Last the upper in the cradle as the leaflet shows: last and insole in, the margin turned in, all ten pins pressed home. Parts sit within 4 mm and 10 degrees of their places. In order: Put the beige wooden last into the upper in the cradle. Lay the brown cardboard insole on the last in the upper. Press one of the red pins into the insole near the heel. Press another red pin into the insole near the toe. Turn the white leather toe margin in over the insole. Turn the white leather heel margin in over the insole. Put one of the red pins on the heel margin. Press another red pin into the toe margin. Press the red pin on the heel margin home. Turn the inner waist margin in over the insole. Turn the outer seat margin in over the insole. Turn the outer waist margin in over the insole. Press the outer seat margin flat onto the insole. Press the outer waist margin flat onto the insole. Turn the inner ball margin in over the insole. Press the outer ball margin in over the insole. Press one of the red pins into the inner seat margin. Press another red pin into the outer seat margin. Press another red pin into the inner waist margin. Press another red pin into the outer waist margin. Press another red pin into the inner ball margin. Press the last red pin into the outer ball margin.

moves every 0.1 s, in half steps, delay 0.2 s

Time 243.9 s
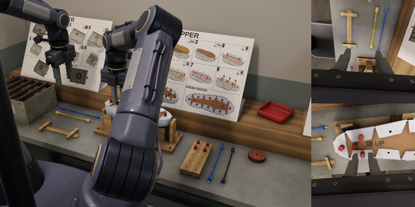C529 R472633495500600500592500460022e507546428 L418621513500600500540500592054e386528450

R594498456
R595500458
R597498457
R596498455
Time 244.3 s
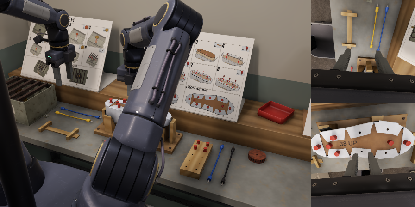C529 R493630486500600500592500460022e519541418 L419621513500600500540500592054e386528450

R597498454
R596500455
R593506457
R591514458e539502462
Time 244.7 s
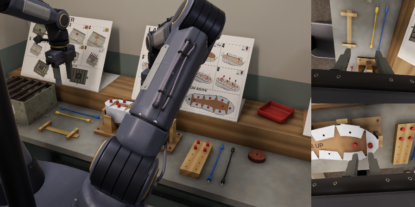C529 R511630478500600500592500460022e527538407 L419621513500600500540500592054e386528450

R583534462
R574554466
R559572472
R545580480
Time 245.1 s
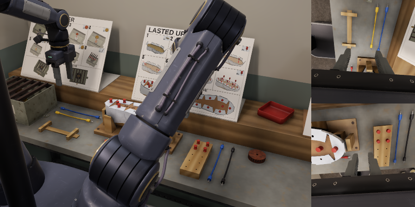C529 R529636470500600500592500460022e535539401 L419621513500600500540500592054e386528451

R527572486
R511550492
R502524496
R500508497
